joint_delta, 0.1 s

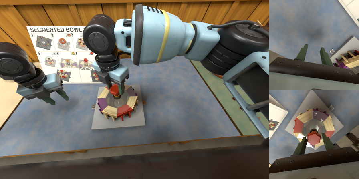R joints 127 5 -87 91 96 -93 -59, 453 56 142, -1 0 -100, -57 -82 0, 52. L joints 127 65 -96 119 92 -88 -104, 448 308 92, 1 0 -100, 38 -93 0, 43. Torso joints 352. Base. Head -4 53. Camera 207 -5 454, 60 -4 -80, -7 -100 0

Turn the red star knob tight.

R482497511498484488206500 L494499496498496505499500 T503 B500500500 E501499
